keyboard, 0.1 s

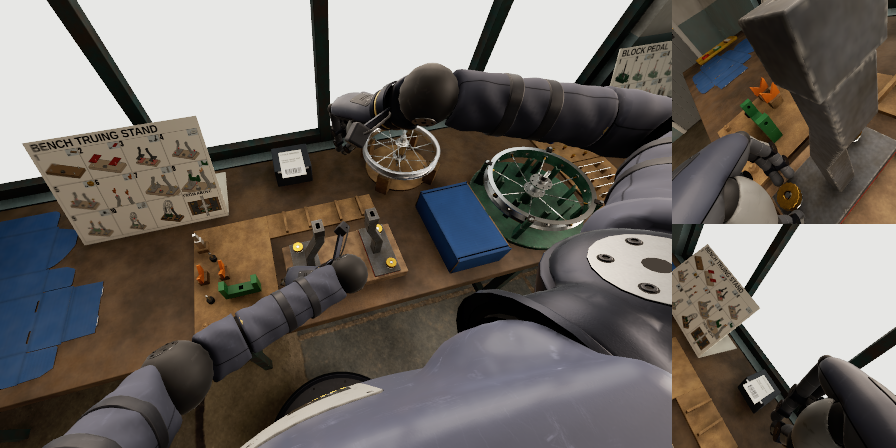R 10 396 439, -14 98 15, -66 -21 73, 0, tips 14 38 123, 19 49 125, 6 44 68, -10 41 60, -22 40 55. L -77 710 285, 1 99 17, 100 0 -8, 33, tips 15 -22 124, 23 -71 126, 6 -70 126, -10 -40 66, -22 -39 60. Base. Head -27 57. Camera 774, 0 84 55, 100 0 0

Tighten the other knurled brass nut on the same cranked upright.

-
